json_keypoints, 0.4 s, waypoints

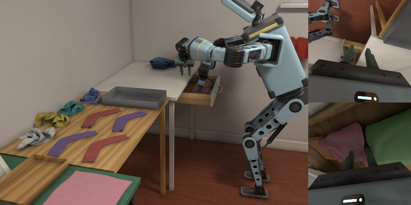R 494 -155 712, 17 -37 -91, 6 93 -37, 34. L 516 346 980, 0 -43 -91, 100 1 -1, 36. Base. Camera 166 2142 1489, 28 -89 -36, -96 -29 -2
{"right": {"points": [473.6, -109.7, 821.3, 491.9, -179.5, 721.8, 495.4, -129.8, 702.0]}, "left": {"points": [515.9, 397.1, 1088.6, 543.9, 346.5, 979.9, 488.2, 345.7, 980.2]}, "base": [0.0, 0.0, 0.000]}

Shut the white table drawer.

{"right": {"points": [467.7, -95.5, 852.2, 486.3, -164.8, 752.3, 489.6, -115.0, 732.8]}, "left": {"points": [515.8, 397.2, 1088.9, 543.8, 346.6, 980.1, 488.1, 345.8, 980.5]}}
